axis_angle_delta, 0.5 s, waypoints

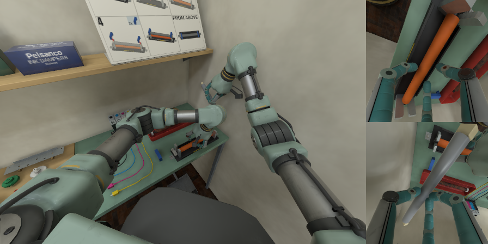R 658 30 228, 26 31 -91, -59 80 10, 15, tips 0 -23 146, 6 9 142, -7 10 142. L 536 70 43, 21 28 -94, -29 93 21, 44, tips 0 30 147, 27 -15 146, -25 -14 146. Base. Head 16 42. Camera 108 23 558, 71 20 -67, 27 -96 0

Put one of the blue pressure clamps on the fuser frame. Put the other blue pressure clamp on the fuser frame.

right position: -1.6 0.4 -1.4; rotation: 0.37 0.23 -0.90 8.7; gripper: 0.0; thumb: 0.0 1.8 -0.9; index: -0.4 -1.4 -0.6; middle: 0.2 -1.1 -0.4
left position: -3.8 6.2 6.0; rotation: -0.20 -0.40 0.89 10.9; gripper: 3.6; thumb: 0.0 -0.3 -0.1; index: -0.3 0.2 0.0; middle: 0.2 0.1 0.0
base: 0.0 0.0 0.0
